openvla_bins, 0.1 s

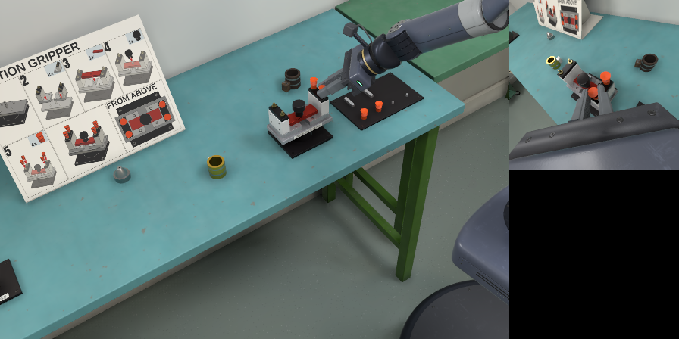R 160 -186 1381, -70 38 61, 18 -73 66, 16. Base. Camera 1030, -9 -68 -73

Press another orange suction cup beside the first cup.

128 127 128 128 128 128 0 128 128 128
